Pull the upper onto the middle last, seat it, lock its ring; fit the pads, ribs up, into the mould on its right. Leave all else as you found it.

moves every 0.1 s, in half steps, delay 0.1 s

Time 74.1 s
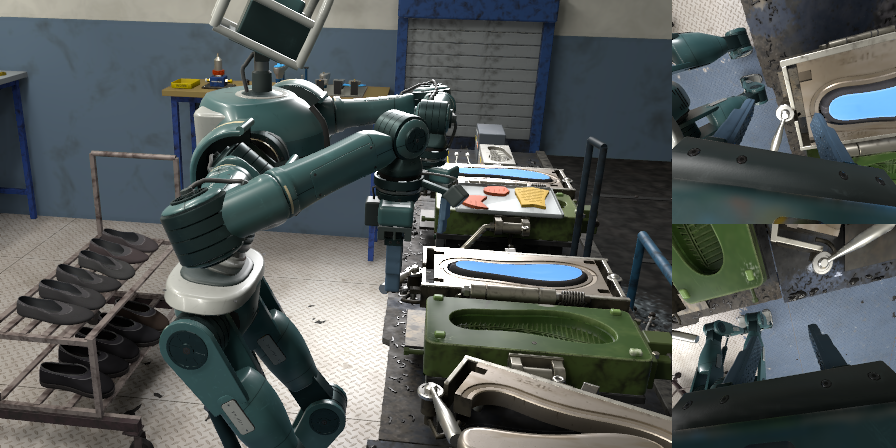C521 R522612483500600500485500401060e459580450 L547625577498600501582502442072e556580653

L553504592500502500500
L553502592
L553502594503502499500e468504582
L554502595e464498574
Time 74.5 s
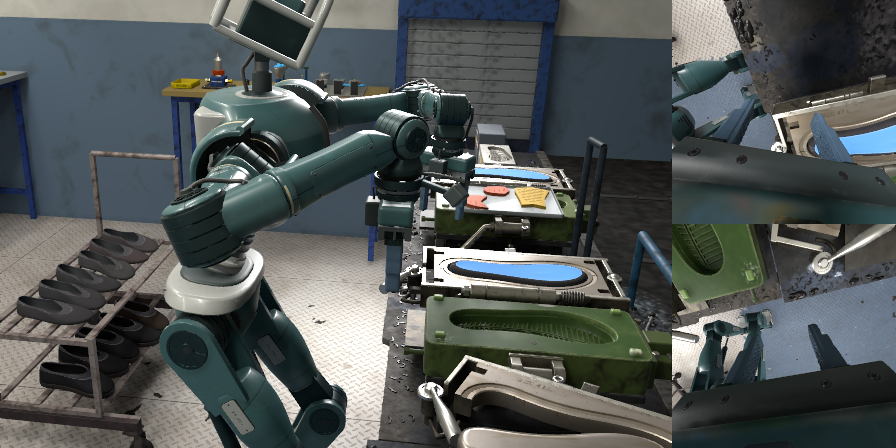C521 R522612483500600500485500401060e459580450 L559626596498600500581501441072e550582672

L554502595500502500500
L553502592
L553502594501502498500
L553502592501502498500
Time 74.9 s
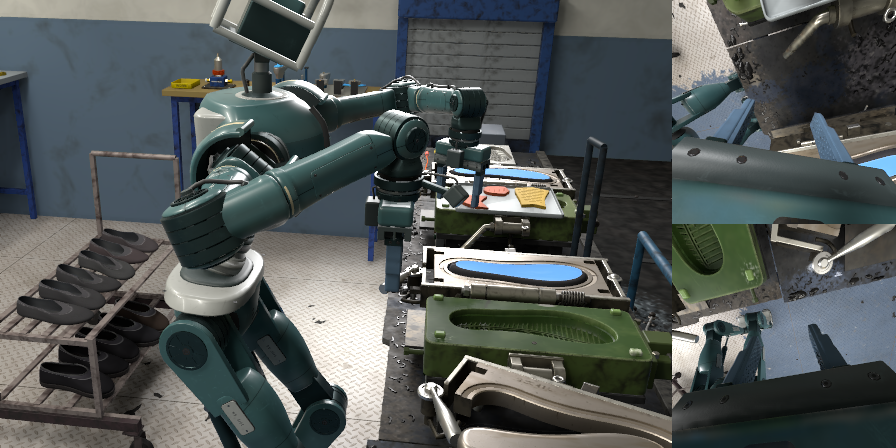C521 R522612483500600500485500401060e459580450 L571626617499600500580501440072e542583686

L553502592500502500500
L553504594500502500500
L551502592e472500530
L553502592501502498500e476496523
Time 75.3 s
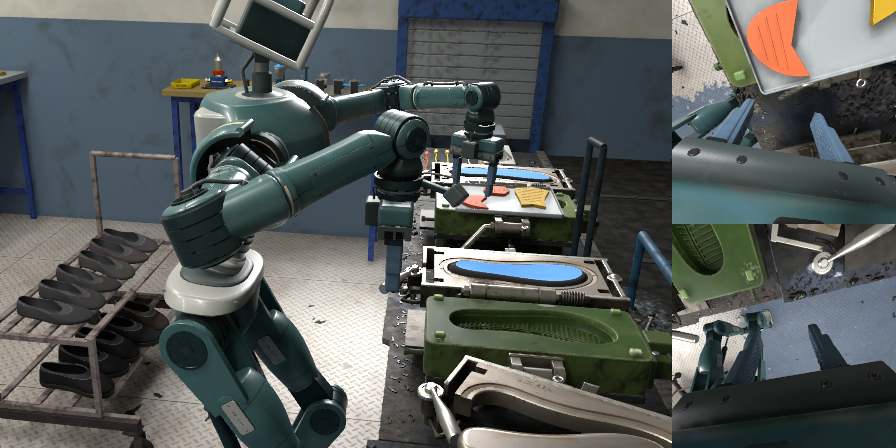C521 R522612483500600500485500401060e459580450 L583627637499600500579501439072e535585694

L553502592
L553502594500502500500
L550500589
L546502583501502498500
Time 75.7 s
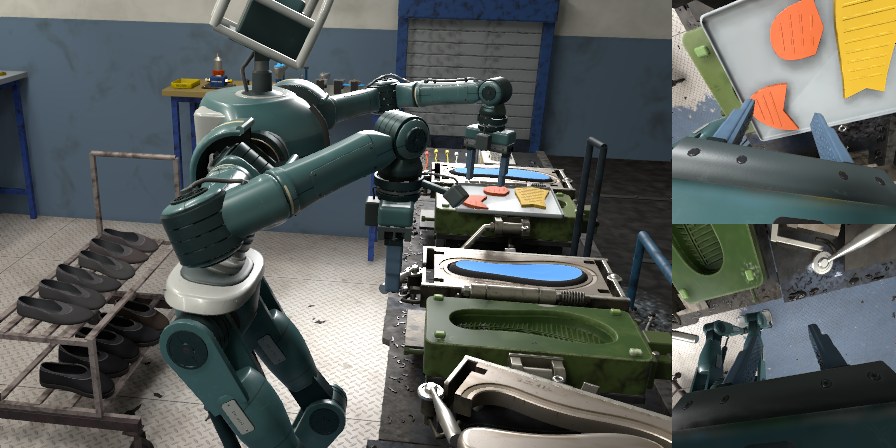C521 R522612483500600500485500401060e459580450 L596627657499600500578500438072e533585696

L538502565501502498500
L528502546
L513502522
L504500506
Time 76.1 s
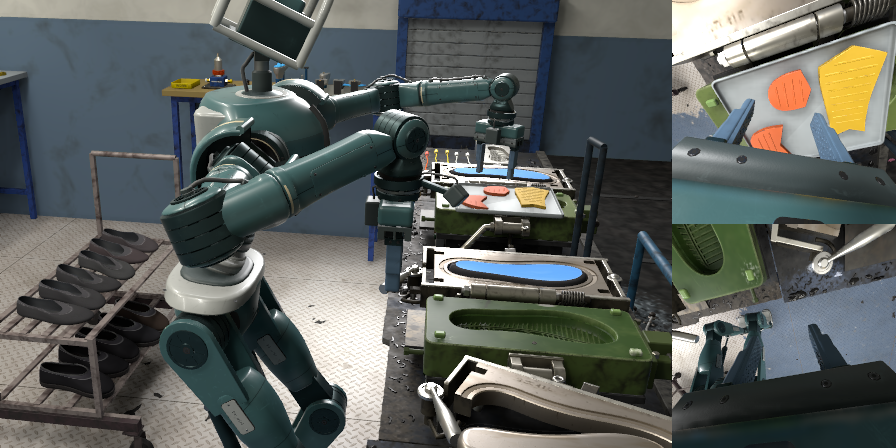C521 R522612483500600500485500401060e459580450 L603627670500600500578500437072e534585696

hold
hold
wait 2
L499500502
L499500504
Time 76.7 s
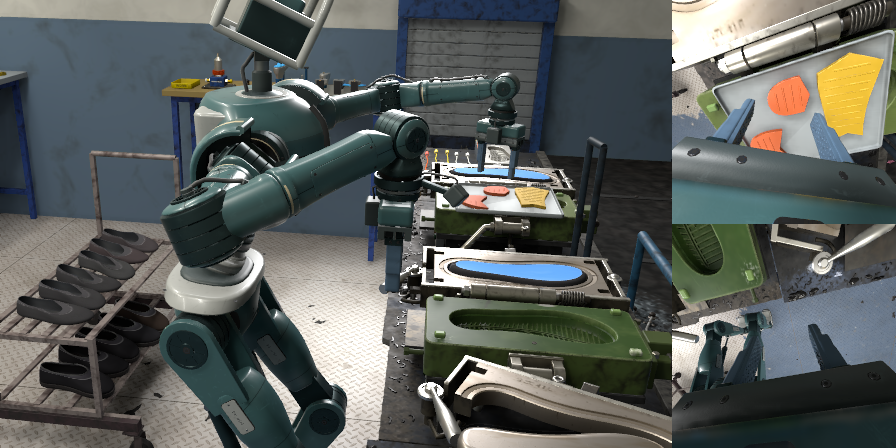C521 R522612483500600500485500401060e459580450 L603627670500600500578500437072e534585696

hold
hold
hold
L504520500
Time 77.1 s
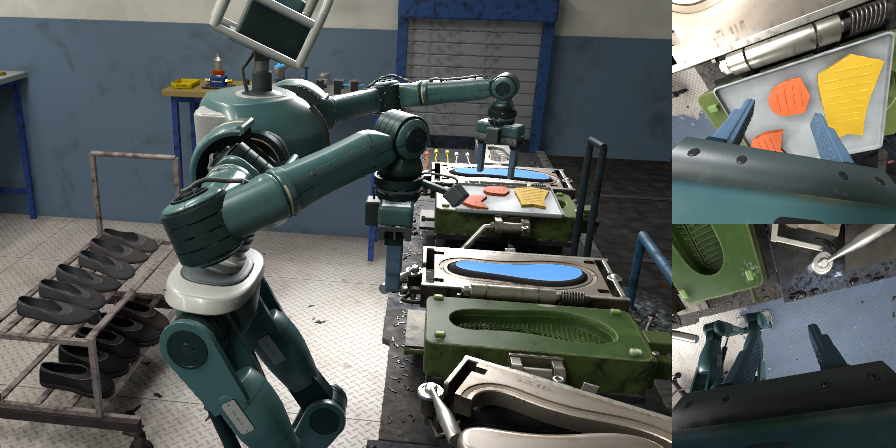C521 R522612483500600500485500401060e459580450 L603627670500600500578500437072e534585696

L507538498
L508542496
L505536498e502506501
L503530499e499502502
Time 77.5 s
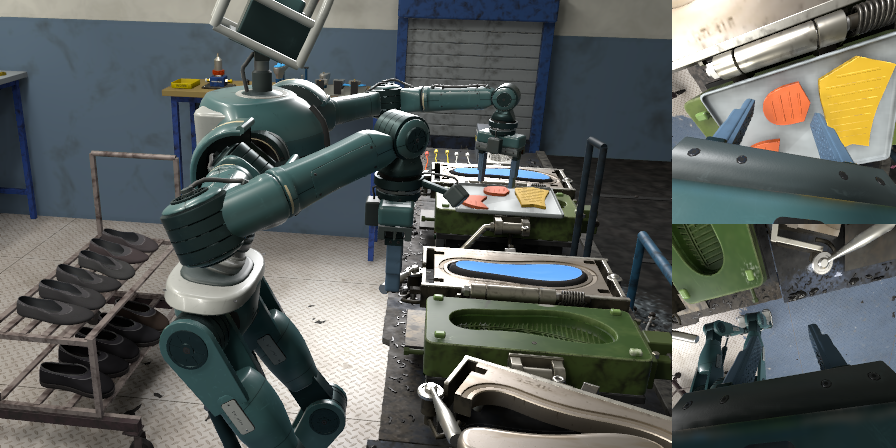C521 R522612483500600499485500401060e459580450 L605635670500600500578500437072e534587695

L500524500
L500514500
L500504500
hold
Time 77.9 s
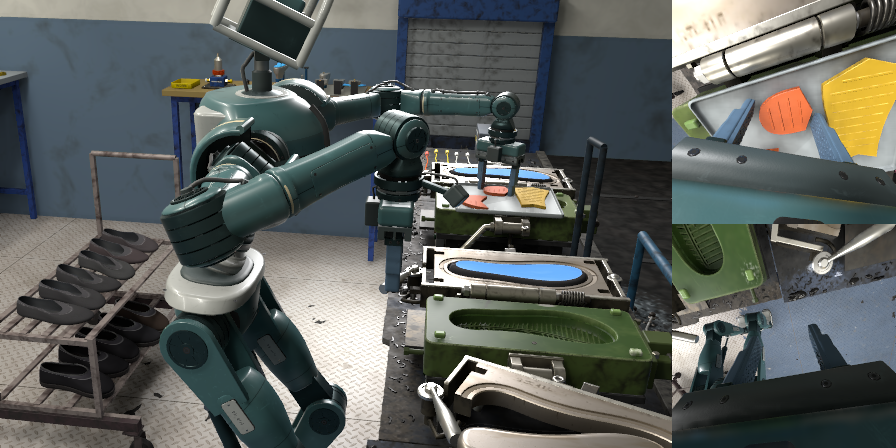C521 R522612483500600500485500401060e459580450 L605639670500600500578500437072e534588695

L500500500500500500460
L500500500500500500460
L500500500500500500460
L500500500500500500460
L500500500500500500490
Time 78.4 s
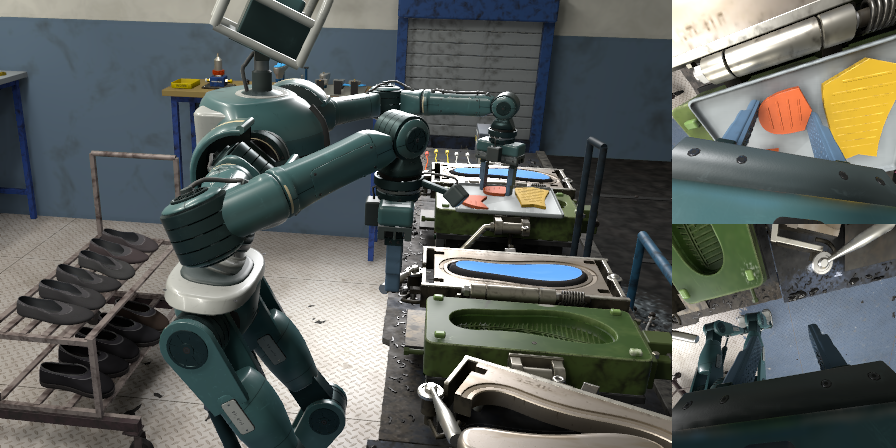C521 R522612483500600500485500401060e459580450 L605639670500600500578500437060e534588695

L500500500500500500490
L500500500500500500490
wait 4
L499476497
L498452493500498500500
L491438471500492500500
L483444447500486500500
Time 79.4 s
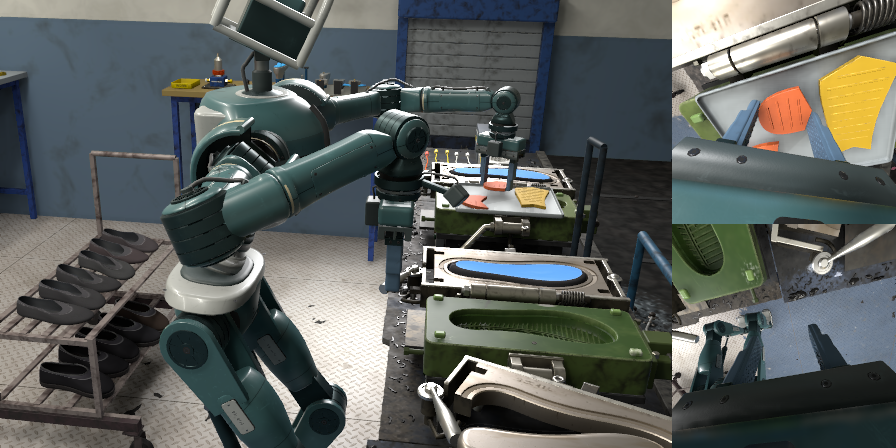C521 R522612483500600499485500401060e459580450 L604632668500600500579500438060e534585695

L479462424500484500500
L474486409500484500500
L472500402500486500500e518496481
L471504400500486500500e522494476
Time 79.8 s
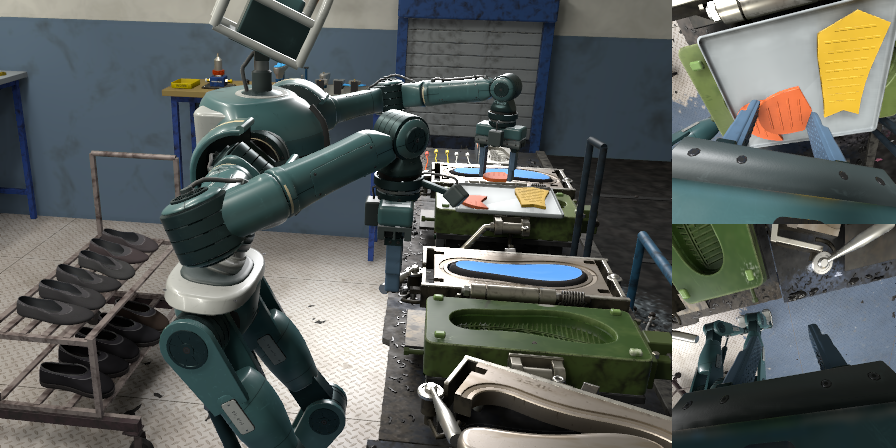C521 R522612483500600499485500401060e459580450 L599625651501600500585499448060e537584692

L471504400500484500500
L471504400500484500500
L472504402500486500500
L472504402500486500500
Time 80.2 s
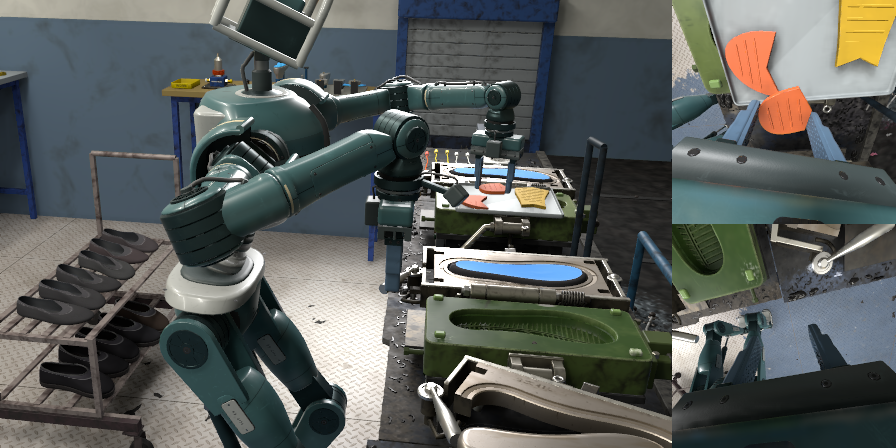C521 R522612483500600499485500401060e459580450 L592626630501600500591499458060e543584684

L470504402500486500500e531496452
L470504402499486502500e531490445
L470504403502486505500
L470504403507484511500
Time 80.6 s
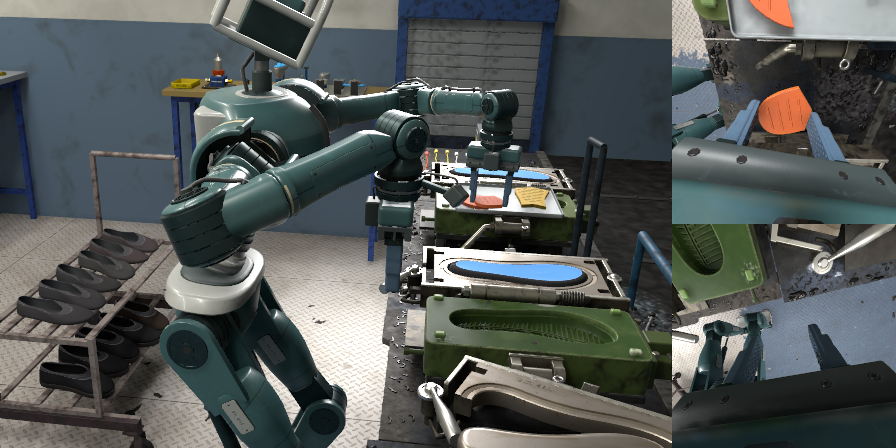C521 R522612483500600499485500401060e459580450 L585627608499600501595501468060e550583671

L466506407510484519500
L466508408513486524500e527480399
L466506413514486526500e520470394
L469502418512486526500e510464399
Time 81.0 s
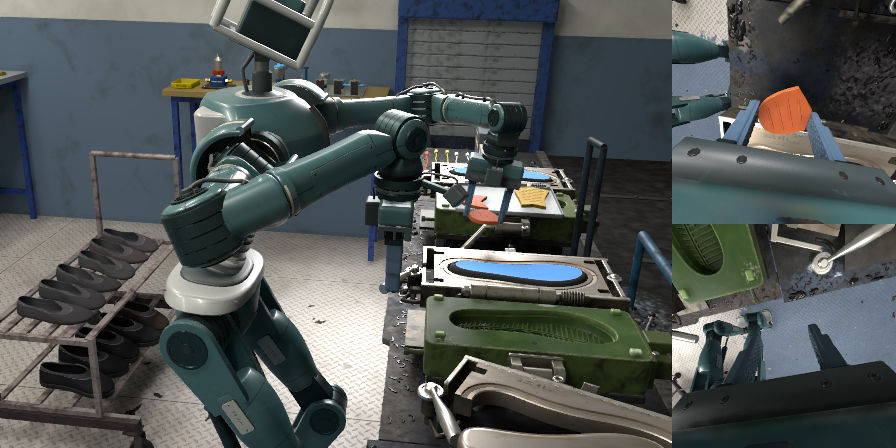C521 R522612483500600499485499401060e459580450 L577629588484598509596518479060e556580649

L475504435508488520500e504476420
L482502455505492515500e500492442
L489500477
hold
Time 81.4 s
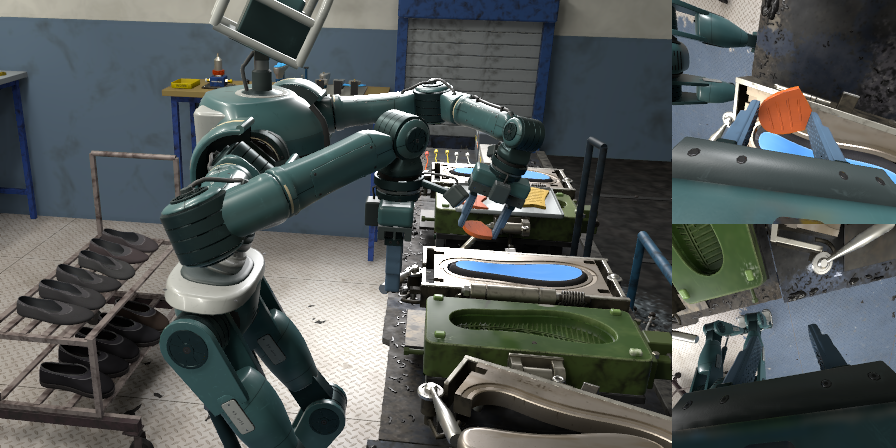C521 R522612483500600500485500401060e459580450 L572630576469594514594532488060e556577636

hold
L502500501500500500500
hold
hold
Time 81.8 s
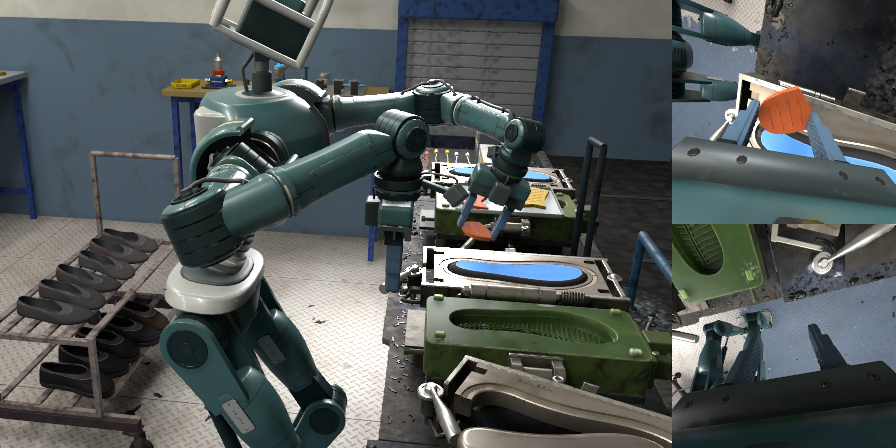C521 R522612483500600500485500401060e459580450 L572629576469594514594532488060e556577636

B500500499
B501497492
B503491478
L499500497 B505485461
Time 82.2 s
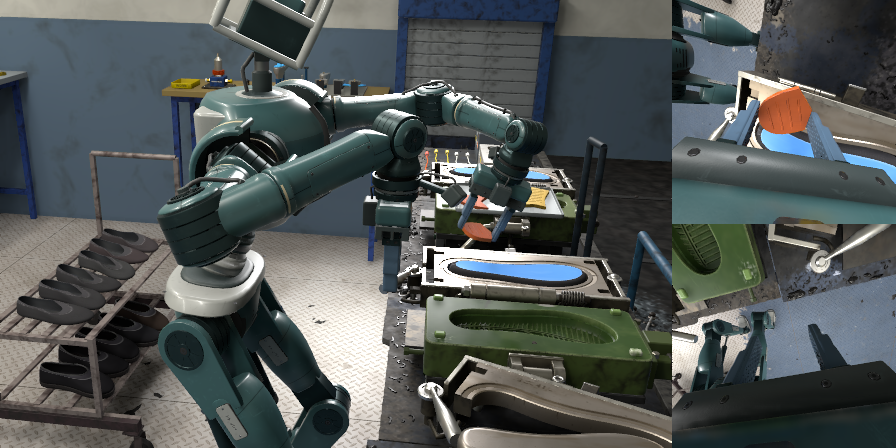C521 R520612480500600499482499402060e455580448 L572630571470594514594532486060e558577632

B507479447
B508476438
B508474433
R500500500 B508473431
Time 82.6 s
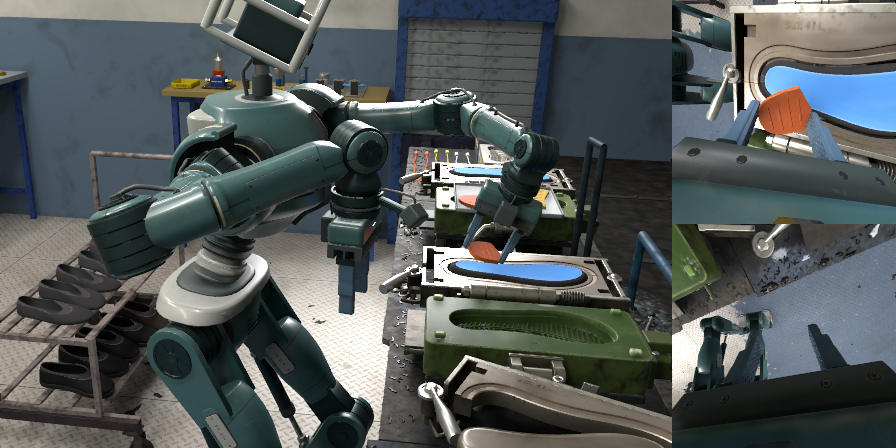C521 R501612460500600499465500406060e432580440 L568630540473594520589533469060e566577602

B507474434
B507476440
B506481450
B504487464
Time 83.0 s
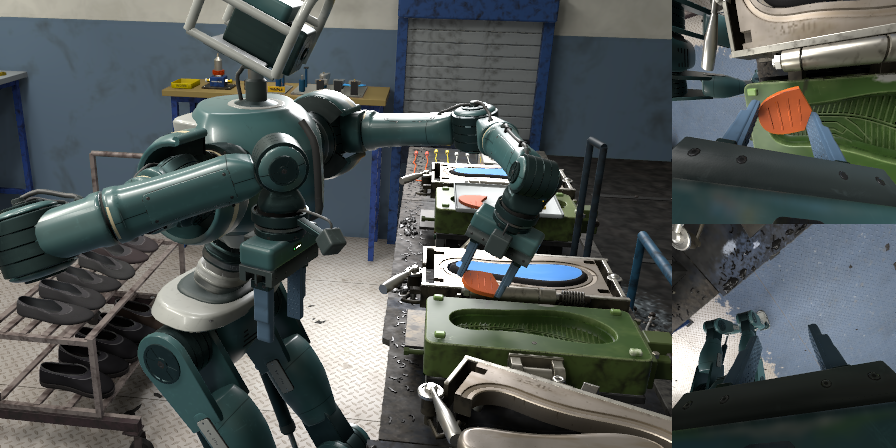C521 R478612443500600500448500414060e407580437 L559630510477594525582532453060e568577572

B502493480
hold
hold
hold
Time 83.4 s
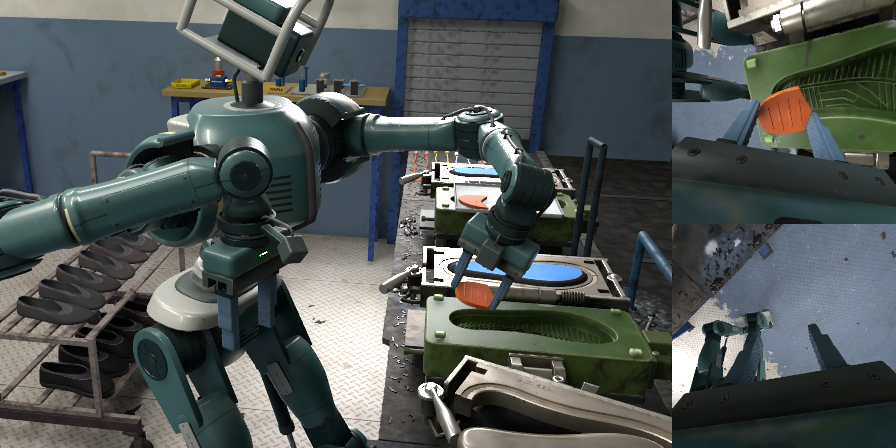C521 R474612441500600499445500416060e402580437 L557630505478594525581532450060e568577566

hold
hold
hold
hold
L502524501495498502500
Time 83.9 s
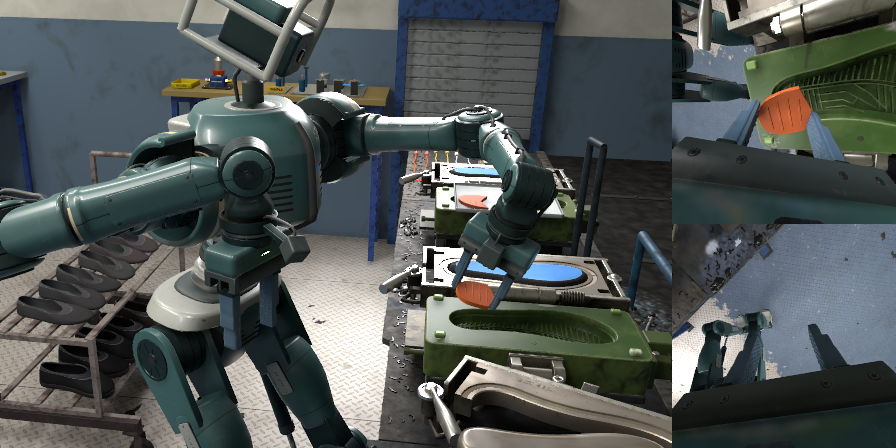C521 R474612441500600499445500416060e402580437 L557630505478594525581532450060e568577566

L505546504490496505500
L504548506492496505500
L503538503
L500532500
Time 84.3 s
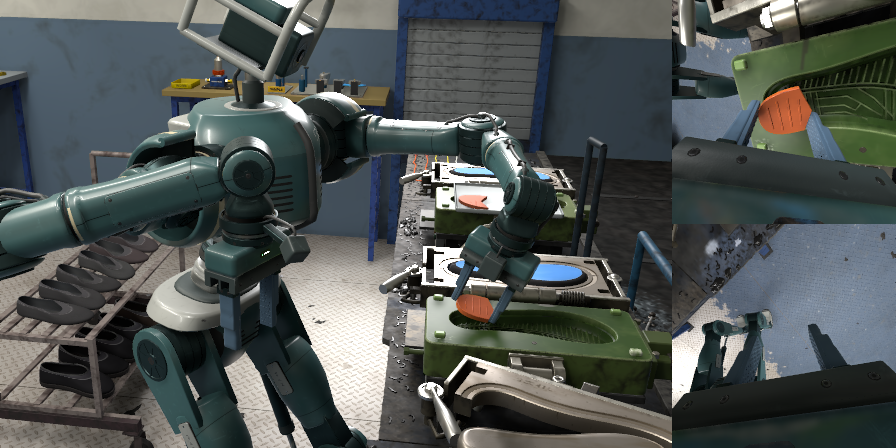C521 R474612441500600499445500416060e402580437 L557638505474595520581532451060e570582570

L501528498500500500510
L500518500500500500508
hold
hold
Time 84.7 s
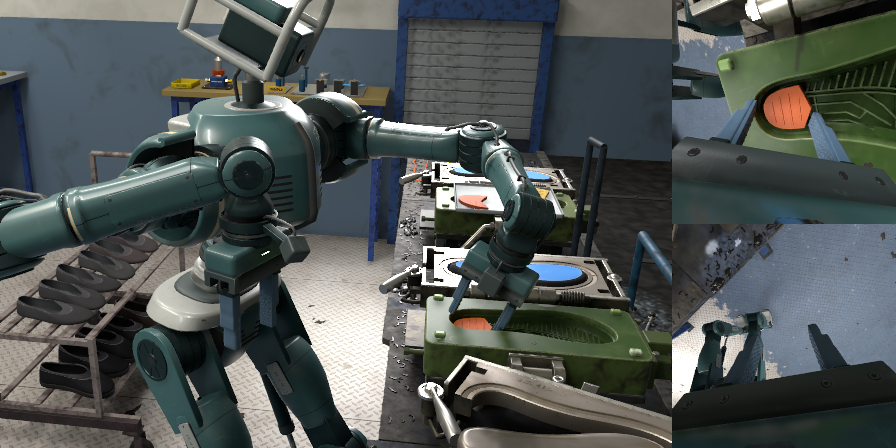C521 R474612441500600499445500416060e402580437 L557643505474595520581532451068e570584570

L500500500
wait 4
L502500501
hold
hold
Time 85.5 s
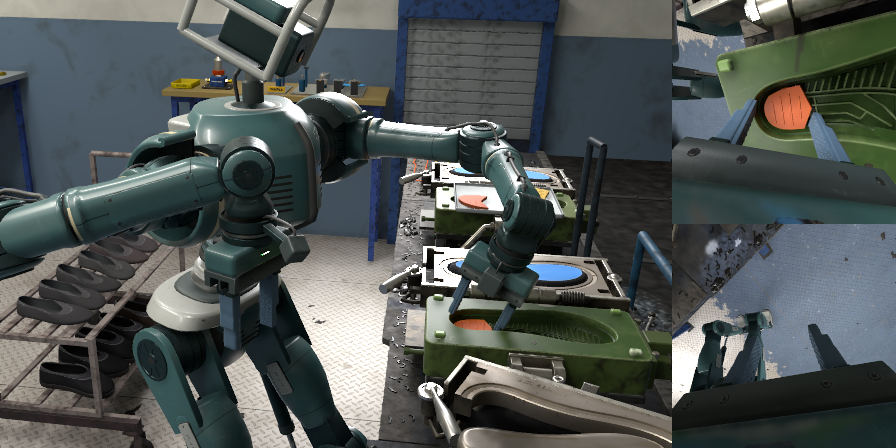C521 R474612441500600499445500416060e402580437 L558643505474595519581532451068e571584570

hold
L499474502498500499500
L502446505
L510424519496496494500e507452533
L518422537493494489500
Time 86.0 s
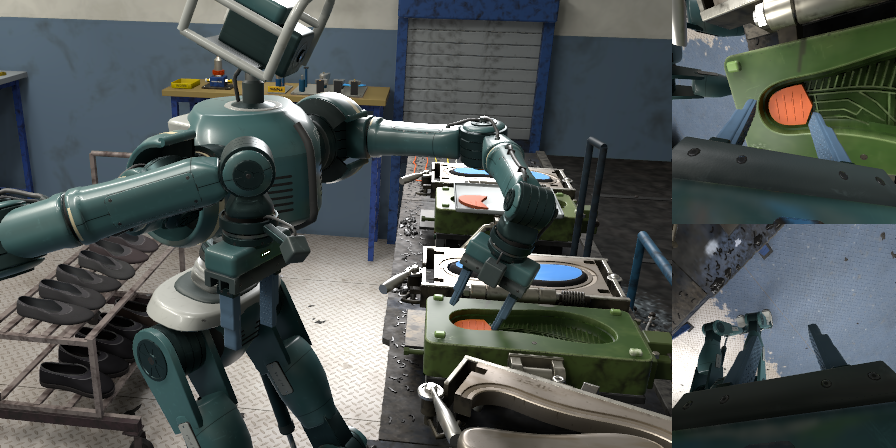C521 R474612441500600499445500416060e402580437 L558635506475595518581531450068e571579573

L531444565492492486500
L540472587492492486500
L545492598492494488500
L546500600492494488500
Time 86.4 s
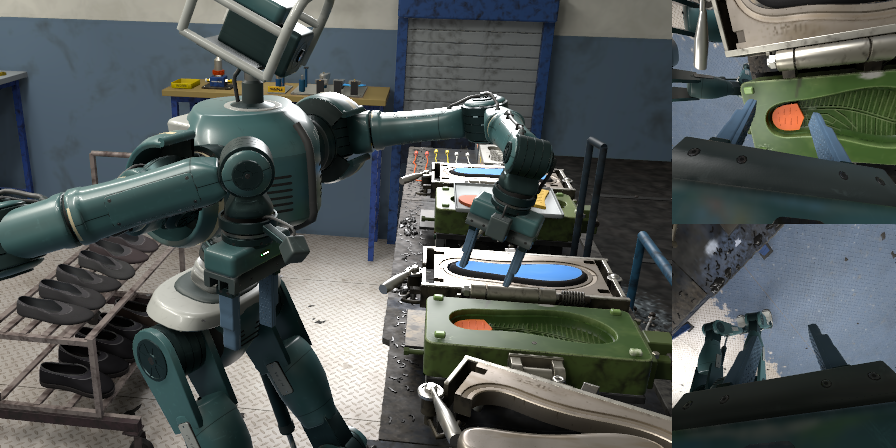C521 R474612441500600500445500416060e402580437 L566625522484598511586519454068e576574594

L545504598493494489500e499500613
L545504598494494487500
L546504600494492487500
L545502602496492488500
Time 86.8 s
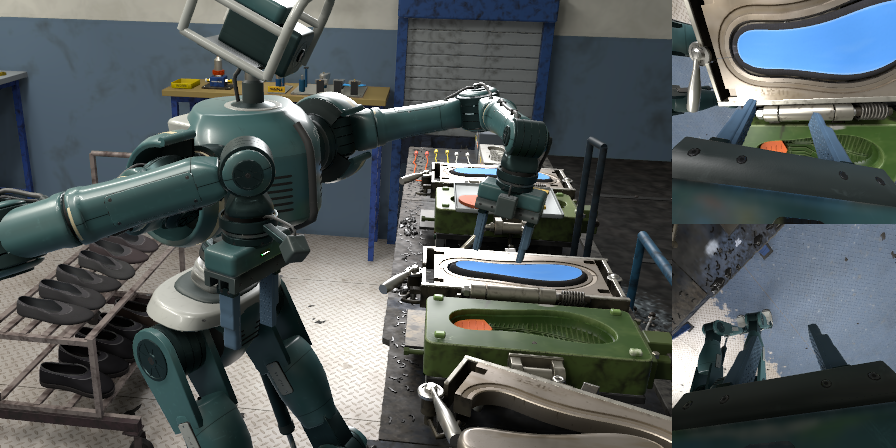C521 R474612441500600500445500416060e402580437 L576626543493600504590508457068e574575619

L546502600497494490500
L544502600496494492503
L543502601498492495500
L542502601501492498500
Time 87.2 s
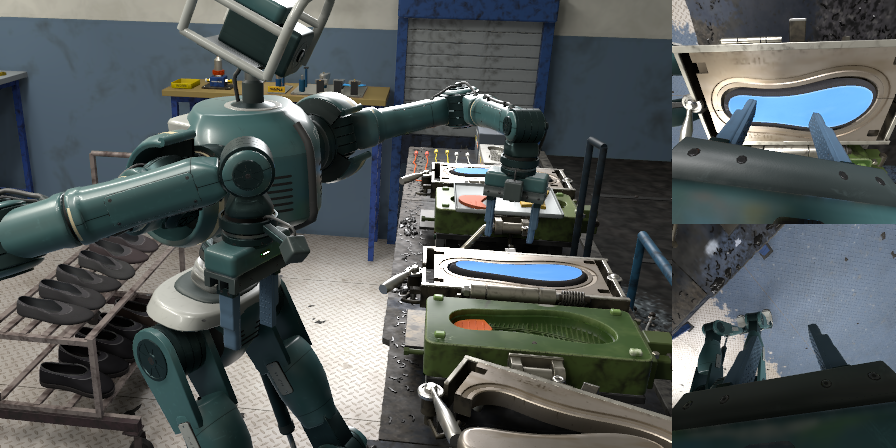C521 R474612441500600500445500416060e402580437 L586626565500600500592500462071e567579640

L543502603502494501500
L542502601500494500500
L540502600500492500500
L540502600502492501500
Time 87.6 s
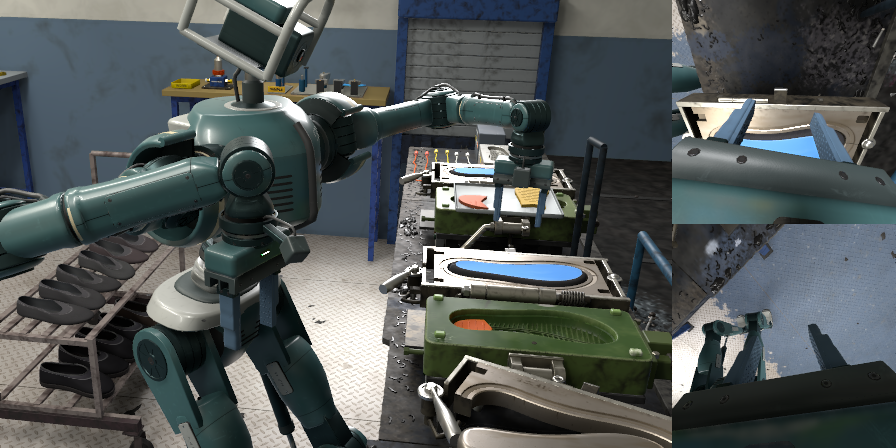C521 R474612441500600499445500416060e402580437 L596626587500600499594499467071e558583653

L542502601502494501500
L542502601500494500500
L540502600500492500500
L541502603500492500500
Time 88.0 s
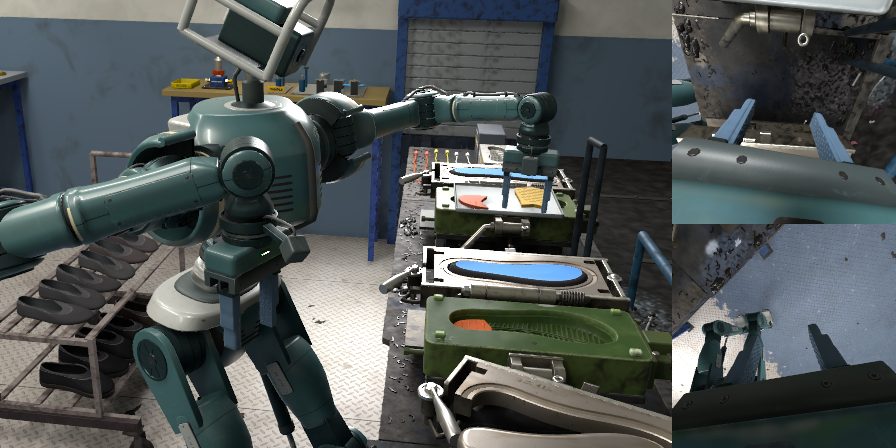C521 R474612441500600499445500416060e402580437 L606627609500600499596500472071e551585660

L542502601501494498500
L542502601501494498500
L540502598502494501500
L538502589502494501500
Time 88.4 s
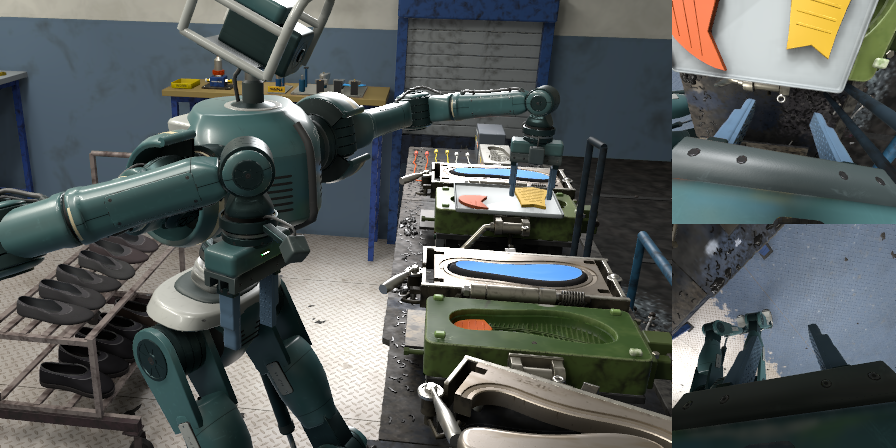C521 R474612441500600499445500416060e402580437 L615627631500600499597500477071e549586662

L530500573501494498500
L520500550501496498500
L512500526
L504500506
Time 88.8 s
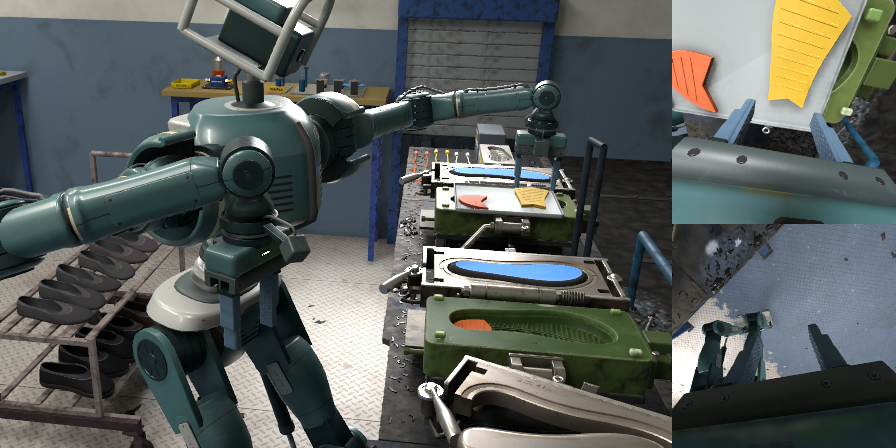C521 R474612441500600499445500416060e402580437 L621627645500600500598500480071e550586661

hold
hold
L502520501
L504538501500498500500
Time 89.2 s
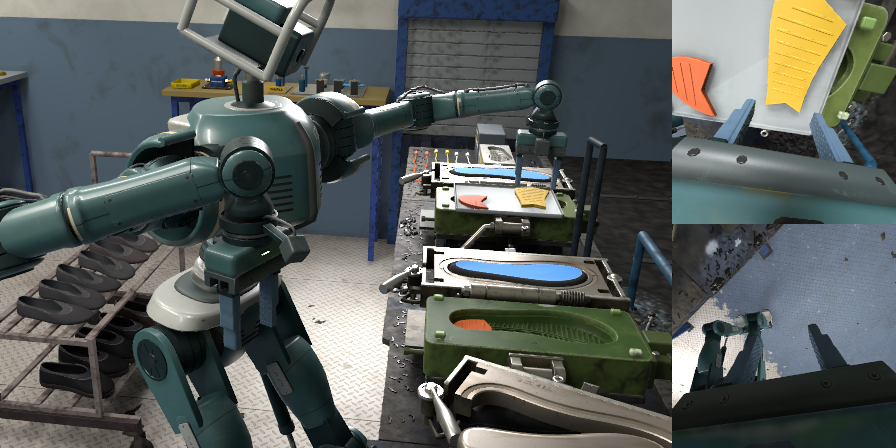C521 R474612441500600499445500416060e402580437 L622627645500600500598500480071e549586661

L502540501
L502534501
L500530500
L500526500
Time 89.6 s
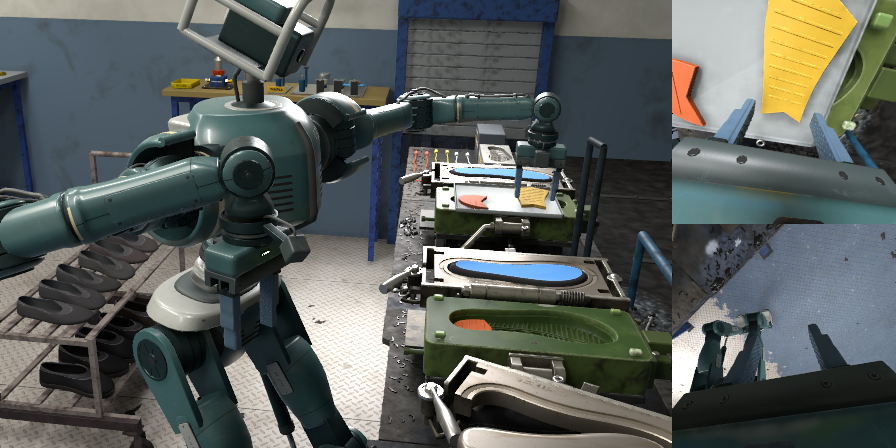C521 R474612441500600499445500416060e402580437 L622636645500600500598500481071e549587662

L500514500
hold
hold
L500498500500500500460
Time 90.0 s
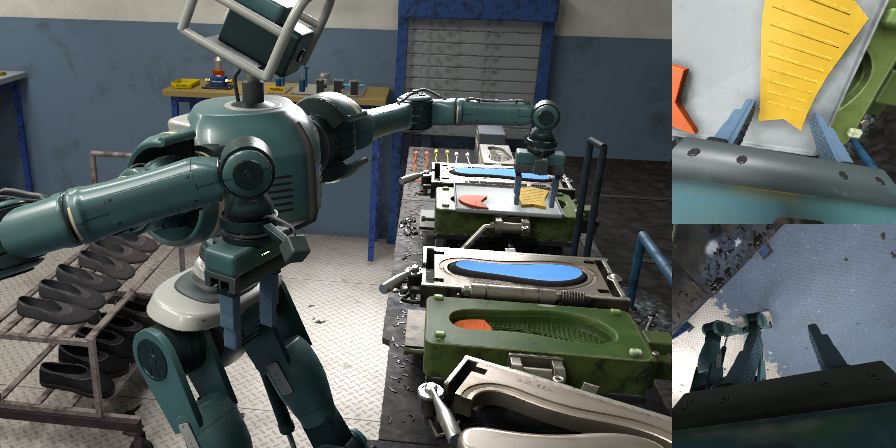C521 R474612441500600499445500416060e402580437 L622639645500600500598500481071e549587662

L500500500500500500460
L500500500500500500460
L500500500500500500460
L500500500500500500490
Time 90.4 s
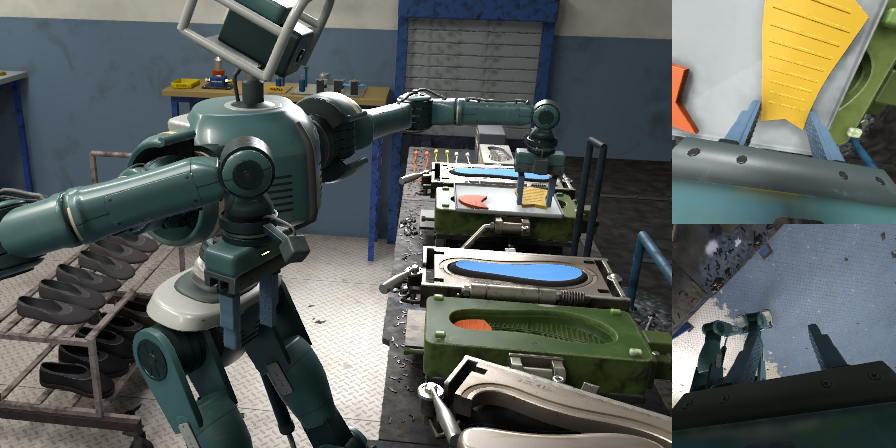C521 R474612441500600499445500416060e402580437 L622638645500600500598500481057e549587662

L500500500500500500490
L500500500500500500490
hold
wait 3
L501476498500502500500
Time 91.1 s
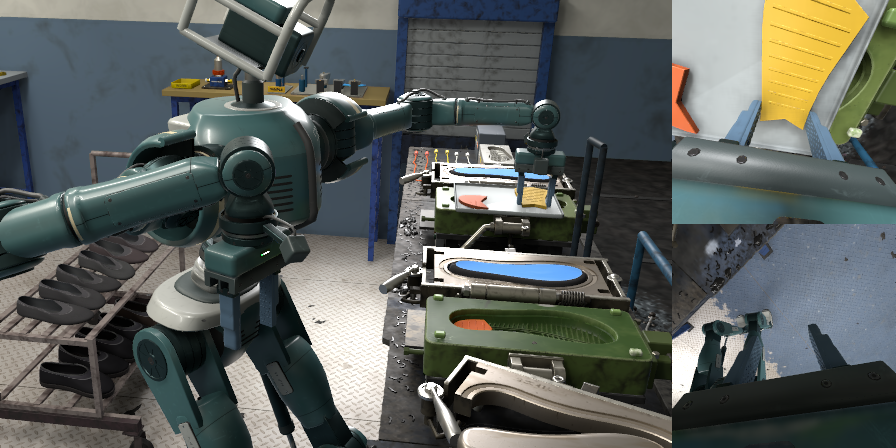C521 R474612441500600499445500416060e402580437 L622638645500600500598500481057e549587662

L499450491500506500500
L490438469500516500500
L480442444500526500500
L473464422500530500500
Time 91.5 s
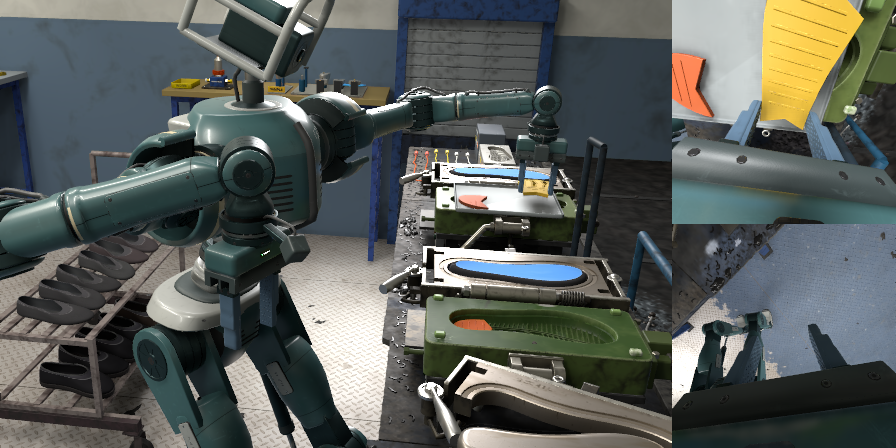C521 R474612441500600499445500416060e402580437 L620627638500600500595500470057e550586661

L468486407500530500500
L467498400499530502500
L467502400499528502500
L467502400500528500500
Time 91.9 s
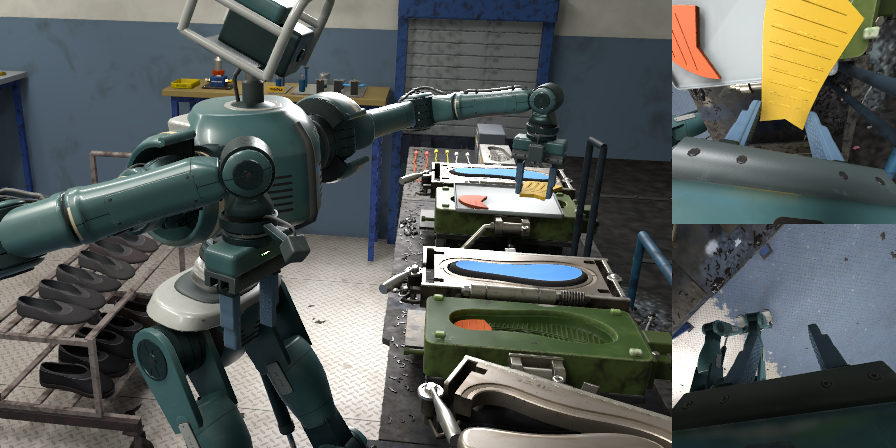C521 R474612441500600499445500416060e402580437 L612625618500600500586500449057e552586660

L467502400500528500500
L467502400500528500500e528492472
L467502400500528500500e529488468
L465502398498528499500
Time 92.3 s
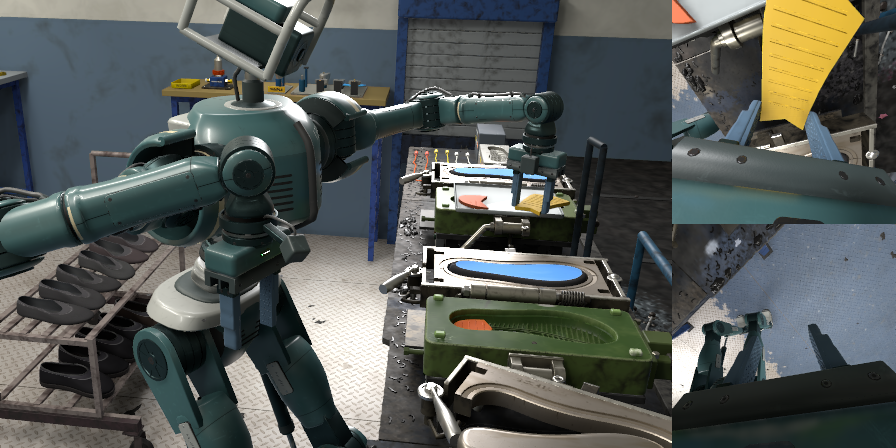C521 R474612441500600499445499416060e402580437 L604626596500600501573500432057e558584654

L467502400498528499500
L467502400499528502500
L467502400499528502500
L467502400500528500500
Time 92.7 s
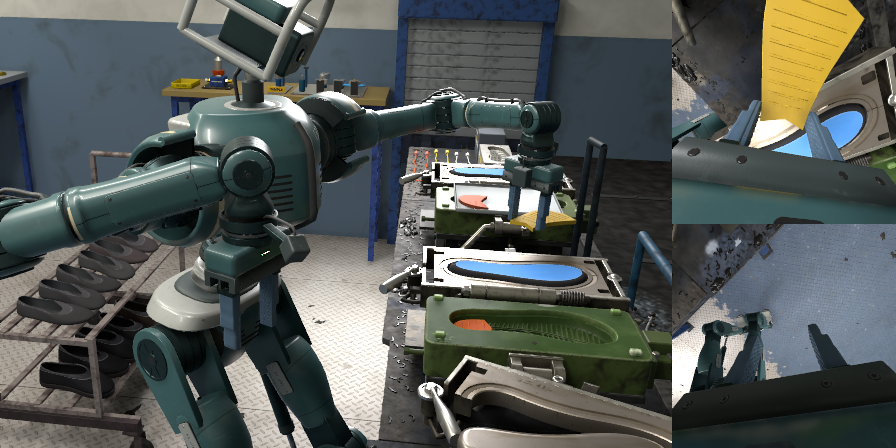C521 R474612441500600499445500416060e402580437 L596627575500600500558500418057e566583642

L465502399500530500500e536486432
L467502400498528499500e534484425
L467500400498528499500e532490420
L465500399499528502500
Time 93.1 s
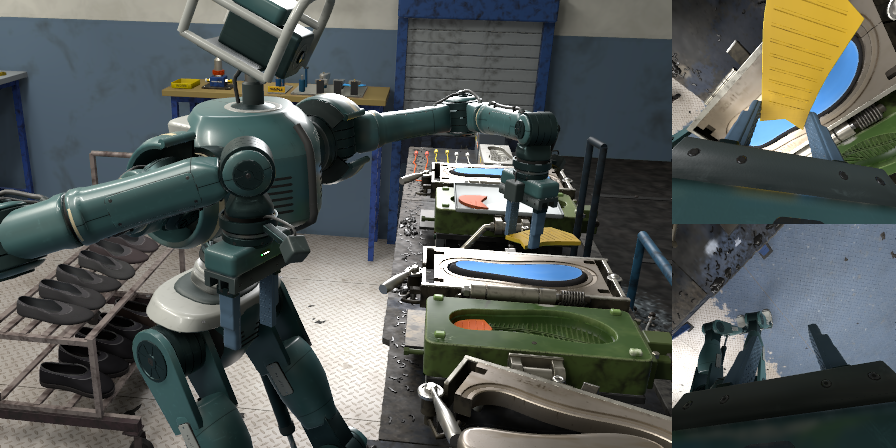C521 R474612441500600499445499416060e402580437 L588627553500600500538500408057e573581626

L464502401498528506500
L464500401497528508500
L464500401497528509500
L462500401498528512500
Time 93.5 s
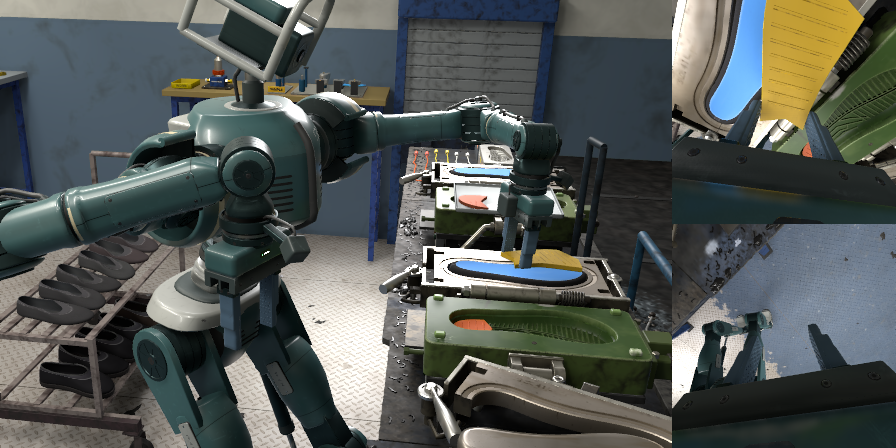C521 R474612441500600499445499416060e402580437 L580627531494600500518501402057e577581606

L462500401498528512500
L463506405498528510500e493502404
L466512413498526510500e487500408
L476516433499520508500
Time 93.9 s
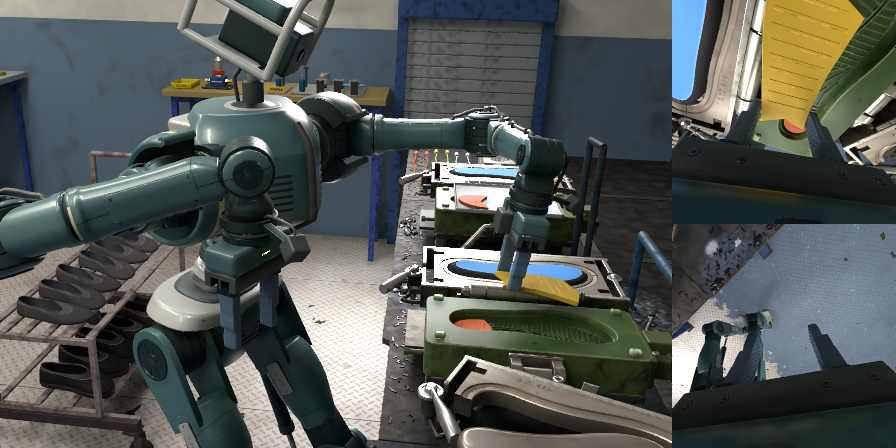C521 R474612441500600499445499416060e402580437 L571629511485599502496501400057e575582585

L484516456500514504500
L492510480499506502500
L498504495
hold
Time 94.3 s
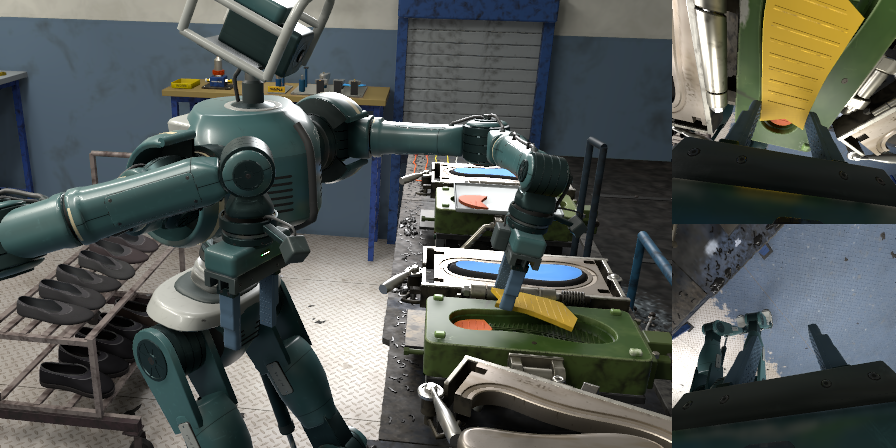C521 R474612441500600499445500416060e402580437 L569631505483598503490501400057e574583578

hold
L500514500500504500500
L498528499500506500500
L498532499
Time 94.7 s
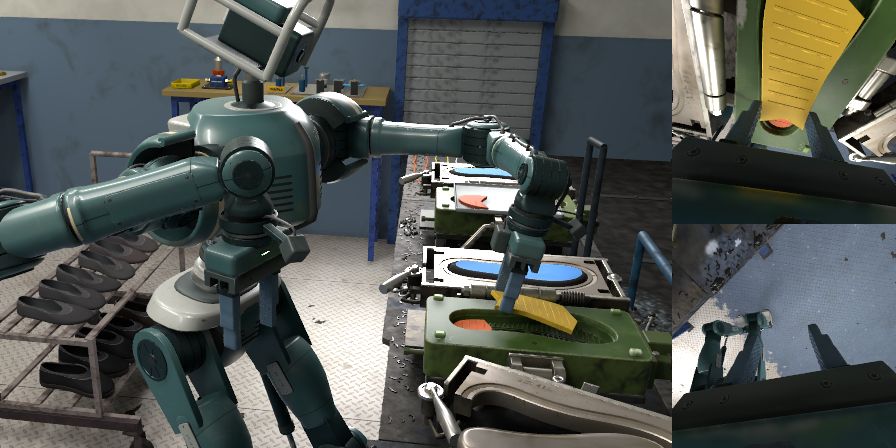C521 R474612441500600499445500416060e402580437 L569634505483598503488501401057e574585578

L498526499
L500524500
L500524500500500500510
L500514500500500500508
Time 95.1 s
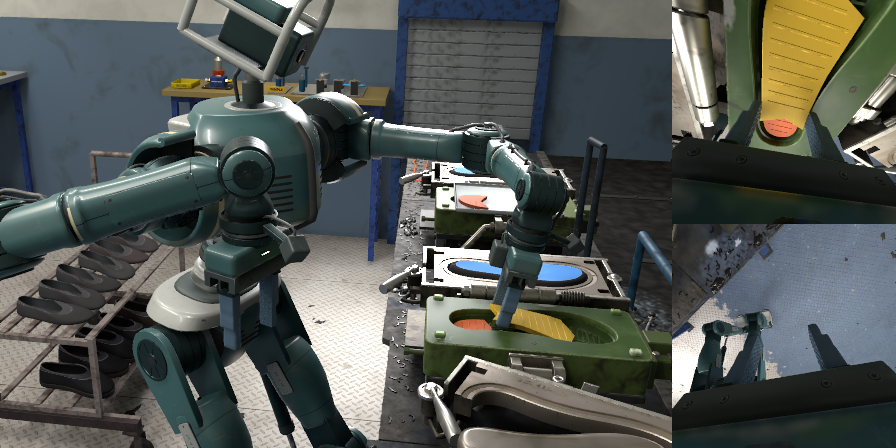C521 R474612441500600499445500416060e402580437 L568640505482598503488501401062e574588578

hold
hold
hold
hold
L500476500
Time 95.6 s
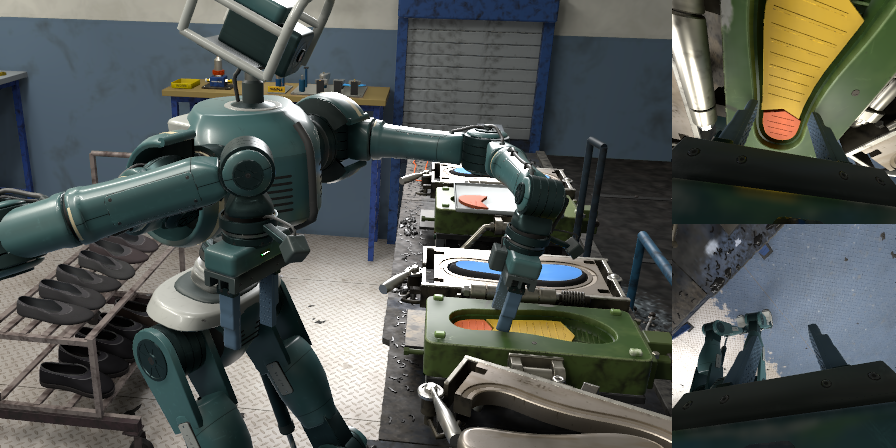C521 R474612441500600499445500416060e402580437 L568640505483598503488501401065e574588578

L500450506499498497500
L503434527500492496500
L508436552500486494500e511462557
L511456579499482491500
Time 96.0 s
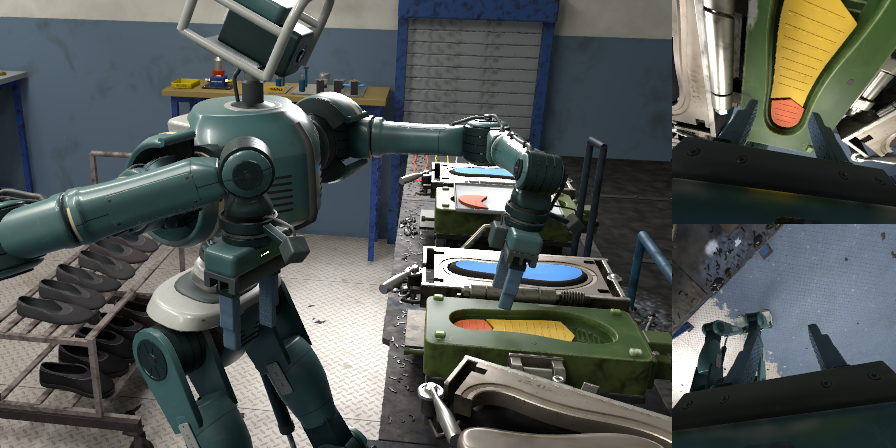C521 R474612441500600500445500416060e402580437 L569628511486599501493500400065e575582585

L513482597501482492500
L514498606501482492500
L514502606500482494500
L512502607500484494500
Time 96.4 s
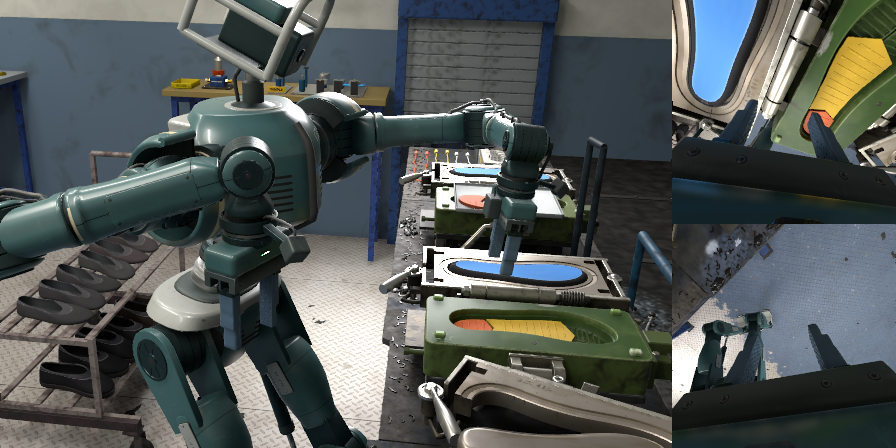C521 R474612441500600500445500416060e402580437 L573626533492600499507500400065e577581608

L514502607503484492500
L514504607503484492500e473500601
L514504607502484494500e465500600
L512502607502482494500e458502595
